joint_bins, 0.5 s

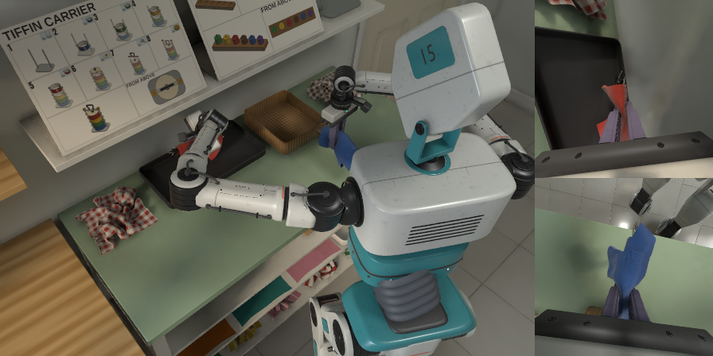R joints 93 1 -92 69 -86 90 -144, 489 45 870, 0 -1 -100, -54 84 0, 16. L joints 100 73 -109 96 55 -58 -25, 582 519 874, 56 31 -77, 67 37 64, 13. Torso joints 290. Base. Camera -576 505 1942, 66 -14 -74, -21 -98 0

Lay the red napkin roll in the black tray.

128 130 128 130 128 127 128 26 126 132 129 135 148 117 121 21 128 128 128 128
